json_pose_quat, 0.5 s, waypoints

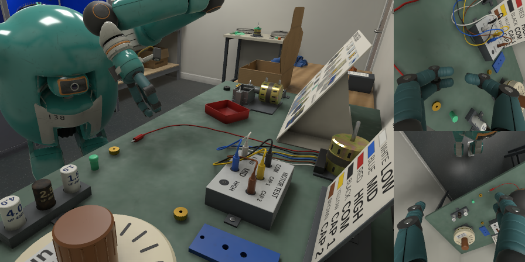R 355 -110 333, 0 0 -100, 0 100 0, 126, tips 0 -75 146, 12 74 147, -12 74 147. L 511 124 101, 55 29 -78, 84 -23 50, 18, tips 0 18 130, 12 -17 130, -12 -17 131. Base. Camera 1033 -115 338, -75 50 -44, 53 84 5
{"right": {"position": [0.355, -0.110, 0.333], "rotation": [0.000, 0.000, 1.000, 0.000], "gripper": 0.126, "thumb": [0.000, -0.075, 0.146], "index": [0.012, 0.074, 0.147], "middle": [-0.012, 0.074, 0.147]}, "left": {"position": [0.511, 0.124, 0.101], "rotation": [0.072, 0.714, 0.618, 0.320], "gripper": 0.018, "thumb": [0.000, 0.018, 0.130], "index": [0.012, -0.017, 0.130], "middle": [-0.012, -0.017, 0.131]}, "base": [0.000, 0.000, 0.000]}

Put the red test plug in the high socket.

{"left": {"position": [0.455, 0.115, 0.085], "rotation": [0.048, 0.610, 0.785, 0.097]}}
